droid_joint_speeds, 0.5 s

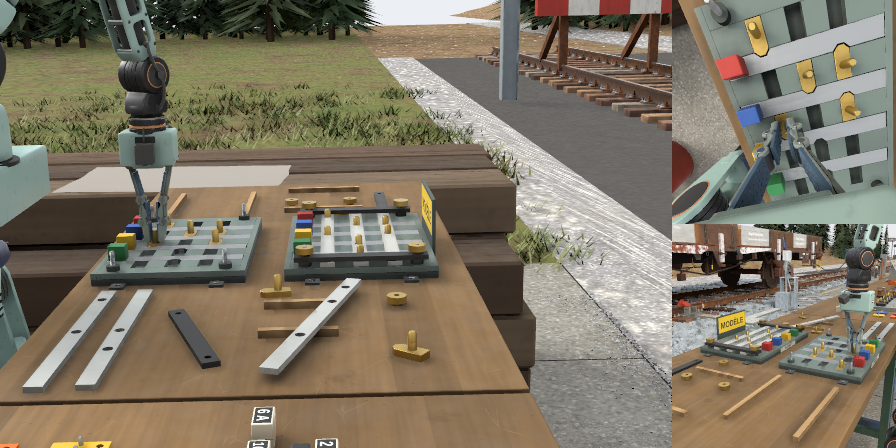R joints -57 34 -2 129 3 17 -37, 239 300 47, 0 0 -100, 100 -1 0, 11. Torso joints 438. Base. Camera 544 -1312 439, 2 97 -24, 100 -2 -2

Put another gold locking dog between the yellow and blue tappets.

[0.00, 0.00, 0.00, 0.01, 0.00, -0.02, 0.00, 0.83, 0.000, 0.000, 0.000, 0.000]
